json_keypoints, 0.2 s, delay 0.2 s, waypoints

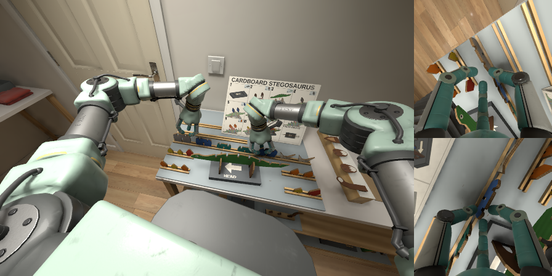R 557 -77 61, 6 -34 -94, -99 -16 0, 24, tips 0 -20 147, 17 10 146, -17 10 146. L 501 279 113, -4 25 -97, 99 14 0, 24, tips 0 20 147, 17 -10 147, -17 -10 147. Base. Camera 101 29 586, 62 23 -75, 35 -94 0
{"right": {"points": [549.9, -35.6, 173.4, 578.4, -73.3, 60.9, 535.1, -80.1, 60.8], "thumb": [0.0, -20.4, 146.9], "index": [17.1, 9.6, 146.5], "middle": [-17.0, 10.0, 146.4]}, "left": {"points": [505.4, 249.4, 229.4, 522.7, 282.1, 113.2, 479.2, 275.9, 113.2], "thumb": [0.0, 20.3, 146.7], "index": [17.2, -9.8, 146.7], "middle": [-17.1, -9.9, 146.7]}, "base": [0.0, 0.0, 0.000]}

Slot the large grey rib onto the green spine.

{"right": {"points": [550.0, -37.7, 174.3, 578.6, -73.6, 61.2, 535.2, -80.5, 61.0], "thumb": [0.0, -20.5, 147.0], "middle": [-17.1, 10.1, 146.5]}, "left": {"points": [506.7, 254.0, 190.5, 523.9, 287.8, 74.6, 481.3, 281.6, 74.5], "thumb": [0.0, 20.2, 146.7], "index": [17.6, -9.9, 146.8], "middle": [-16.8, -10.0, 145.9]}, "base": [0.2, 0.6, 0.000]}
